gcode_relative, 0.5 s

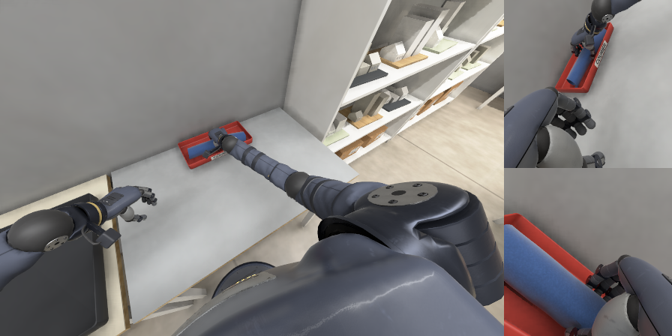R 736 -162 35, 42 0 -91, 90 9 42, 44, tips 19 14 125, 21 73 126, 4 72 125, -12 71 122, -28 68 110. L 443 149 163, 7 -7 -99, -71 70 -10, 30, tips 15 -24 124, 21 -70 126, 4 -69 125, -12 -70 122, -28 -72 109. Base. Head -29 54. Camera 114 -35 651, 52 -28 -81, -48 -88 0

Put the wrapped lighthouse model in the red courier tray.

T1 G91 G1 X-0.3 Y0.4 Z0.4 A0.0 B0.0 C0.0 S29.0
